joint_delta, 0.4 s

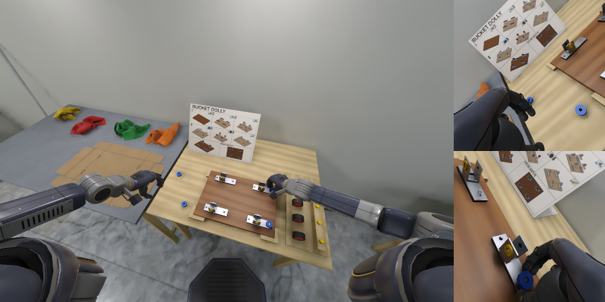R joints 66 63 -124 90 27 -29 49, 473 -233 44, 0 0 -100, 96 28 0, 30, tips 15 24 125, 24 68 126, 6 69 125, -10 40 66, -21 39 59. L joints 84 89 -124 108 70 -21 8, 410 310 162, 1 0 -100, -91 42 -1, 42, tips 15 -18 124, 24 -75 126, 6 -76 125, -10 -40 66, -22 -39 59. Torso joints 700. Base. Head 0 49. Camera 111 1 758, 66 0 -75, 0 -100 0

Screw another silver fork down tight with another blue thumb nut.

R516477513506477474517479t500504500i500497499m501492500l500500500 L500500500500499500501501t500500500i500500500m500500500r500500500l500500500 B500500500 E500500
